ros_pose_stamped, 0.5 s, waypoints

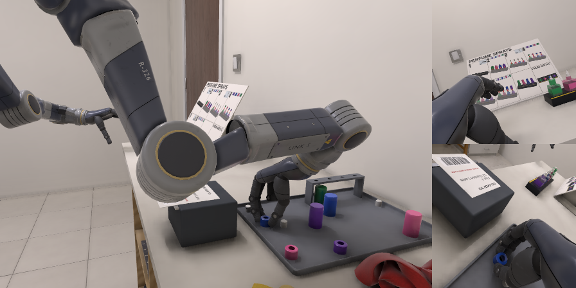R 284 -456 861, -16 8 -98, 44 90 0, 14, tips 15 32 124, 24 60 125, 7 61 125, -10 41 58, -21 40 52. L 604 198 929, 16 -73 -66, -57 48 -66, 96, tips 15 12 123, 21 -106 124, 4 -106 125, -13 -107 122, -28 -104 102. Base. Camera -263 -584 1149, 89 39 -24, 41 -91 1
right_pose: {position: {x: 0.2841, y: -0.4565, z: 0.8610}, orientation: {x: -0.227, y: -0.970, z: -0.020, w: 0.085}}
right_gripper: {position: 0.0137}
right_thumb: {thumb_x: 0.0148, thumb_y: 0.0319, thumb_z: 0.1237}
right_index: {index_x: 0.0241, index_y: 0.0603, index_z: 0.1248}
right_middle: {middle_x: 0.0067, middle_y: 0.0609, middle_z: 0.1250}
right_ring: {ring_x: -0.0097, ring_y: 0.0407, ring_z: 0.0580}
right_little: {little_x: -0.0211, little_y: 0.0399, little_z: 0.0524}
left_pose: {position: {x: 0.6042, y: 0.1981, z: 0.9291}, orientation: {x: 0.308, y: -0.859, z: 0.406, w: 0.055}}
left_gripper: {position: 0.0960}
left_thumb: {thumb_x: 0.0151, thumb_y: 0.0120, thumb_z: 0.1231}
left_index: {index_x: 0.0211, index_y: -0.1057, index_z: 0.1242}
left_middle: {middle_x: 0.0040, middle_y: -0.1062, middle_z: 0.1253}
left_ring: {ring_x: -0.0125, ring_y: -0.1069, ring_z: 0.1216}
left_little: {little_x: -0.0281, little_y: -0.1044, little_z: 0.1022}
base: {forward: 0.0000, left: 0.0000, turn_left: 0.000}

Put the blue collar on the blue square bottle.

right_pose: {position: {x: 0.3060, y: -0.4263, z: 0.9089}, orientation: {x: -0.183, y: -0.979, z: -0.017, w: 0.086}}
right_gripper: {position: 0.0000}
right_thumb: {thumb_x: 0.0158, thumb_y: 0.0458, thumb_z: 0.1192}
right_index: {index_x: 0.0229, index_y: 0.0549, index_z: 0.1228}
right_middle: {middle_x: 0.0057, middle_y: 0.0537, middle_z: 0.1218}
right_ring: {ring_x: -0.0102, ring_y: 0.0423, ring_z: 0.0559}
right_little: {little_x: -0.0210, little_y: 0.0408, little_z: 0.0512}
left_pose: {position: {x: 0.6042, y: 0.1978, z: 0.9291}, orientation: {x: 0.308, y: -0.859, z: 0.406, w: 0.055}}
base: {forward: 0.0000, left: 0.0001, turn_left: 0.000}
